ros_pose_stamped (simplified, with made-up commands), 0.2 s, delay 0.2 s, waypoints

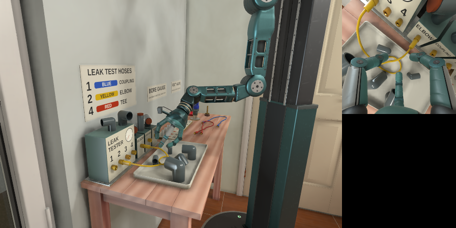R 470 -31 894, 49 -14 -86, -41 -91 -8, 56, tips 0 -36 152, 31 18 152, -31 18 152. Base. Camera 648 741 1211, -26 -94 -24, -96 26 1
pose: {position: {x: 0.4701, y: -0.0312, z: 0.8935}, orientation: {x: 0.940, y: -0.211, z: 0.267, w: 0.017}}
gripper: {position: 0.0557}
thumb: {thumb_x: 0.0000, thumb_y: -0.0364, thumb_z: 0.1523}
index: {index_x: 0.0313, index_y: 0.0181, index_z: 0.1519}
middle: {middle_x: -0.0312, middle_y: 0.0180, middle_z: 0.1523}
base: {forward: 0.0000, left: 0.0000, turn_left: 0.000}

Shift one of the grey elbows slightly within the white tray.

pose: {position: {x: 0.4509, y: -0.0142, z: 0.8900}, orientation: {x: 0.940, y: -0.304, z: 0.156, w: -0.022}}
gripper: {position: 0.0558}
thumb: {thumb_x: 0.0000, thumb_y: -0.0365, thumb_z: 0.1523}
index: {index_x: 0.0315, index_y: 0.0179, index_z: 0.1519}
middle: {middle_x: -0.0313, middle_y: 0.0179, middle_z: 0.1523}
base: {forward: 0.0002, left: 0.0000, turn_left: -0.001}
